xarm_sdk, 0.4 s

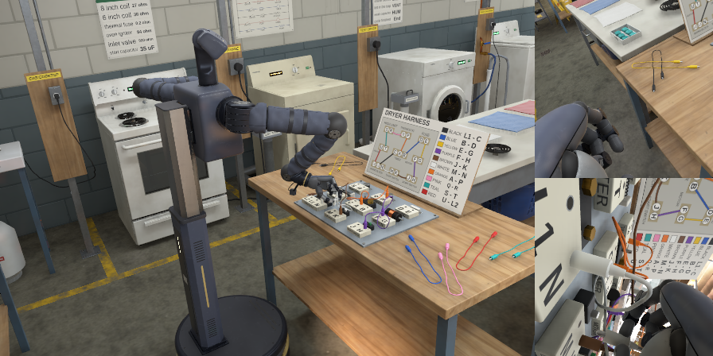R 386 -343 67, 1 -89 -46, 100 -1 4, 1, tips 18 35 106, 20 55 108, 6 45 62, -11 43 55, -23 42 50. L 319 432 271, -6 -33 -94, -99 17 0, 13, tips 17 -27 106, 18 -67 108, 6 -44 74, -10 -40 66, -21 -39 60. Base. Camera -594 -1679 865, 42 82 -38, 87 -49 -8
right.set_servo_cartesian([385.6, -342.7, 67.4, 175.4, 62.7, 85.6])
right.set_gripper_position(7)
right.move_thumb(18.0, 34.7, 106.0)
right.move_index(20.4, 55.5, 107.7)
right.move_middle(6.1, 45.4, 62.1)
right.move_ring(-10.6, 43.2, 55.1)
right.move_little(-22.6, 41.9, 50.1)
left.set_servo_cartesian([319.5, 431.7, 271.3, 179.9, -19.8, -99.7])
left.set_gripper_position(119)
left.move_thumb(17.2, -26.8, 106.4)
left.move_index(17.6, -66.8, 108.0)
left.move_middle(6.3, -43.6, 74.5)
left.move_ring(-10.1, -39.7, 65.8)
left.move_little(-21.5, -39.1, 59.7)
base.move(0.0, 0.0, 0.0)

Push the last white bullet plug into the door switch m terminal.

right.set_servo_cartesian([388.7, -346.7, 54.3, 172.9, 63.1, 83.8])
right.set_gripper_position(0)
right.move_thumb(20.0, 44.7, 101.0)
right.move_index(20.4, 45.5, 101.7)
right.move_middle(6.1, 45.4, 62.2)
right.move_ring(-10.6, 43.2, 56.1)
right.move_little(-21.7, 41.9, 51.1)
left.set_servo_cartesian([319.6, 431.9, 271.2, 179.9, -19.8, -99.7])
left.move_thumb(17.2, -26.6, 106.2)
left.move_index(17.6, -67.0, 108.0)
left.move_middle(6.3, -43.7, 74.2)
left.move_ring(-10.2, -39.8, 64.9)
left.move_little(-20.7, -39.1, 59.3)
